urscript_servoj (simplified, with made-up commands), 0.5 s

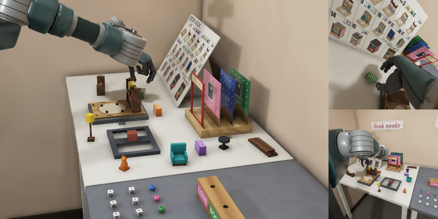R joints 62 17 -79 84 29 -102 109, 600 -25 882, 0 0 -100, 67 -74 0, 40, tips 15 19 125, 23 74 125, 6 74 125, -10 40 66, -21 39 59. Torso joints 746. Base. Camera -440 -1279 1462, 62 67 -40, 74 -68 1
servoj([1.0866, 0.2997, -1.3846, 1.4712, 0.5005, -1.7861, 1.9102])
rq_move(149)
set_thumb([0.015, 0.019, 0.125])
set_index([0.023, 0.074, 0.125])
set_middle([0.006, 0.074, 0.125])
set_ring([-0.010, 0.040, 0.066])
set_little([-0.021, 0.039, 0.059])
set_torso([0.746])
set_base([0.000, 0.000, 0.0000])

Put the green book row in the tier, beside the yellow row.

servoj([1.0676, 0.2529, -1.3844, 1.3790, 0.4789, -1.7653, 1.9384])
set_thumb([0.015, 0.020, 0.125])
set_index([0.023, 0.075, 0.125])
set_base([0.000, 0.000, -0.0001])
